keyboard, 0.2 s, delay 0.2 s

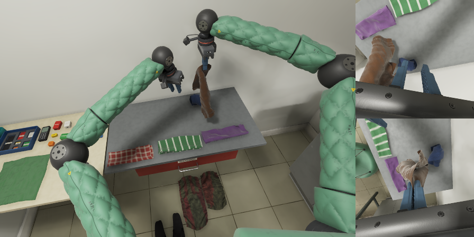R 93 512 767, 0 100 0, -16 0 99, 2. L -53 593 706, 18 97 17, -90 10 43, 29. Base. Camera 1645, -6 75 65, 100 7 0

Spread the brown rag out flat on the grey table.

R> a2 r7 s1 l2 x2 L> a9 r1 s4 k2 q3 l2
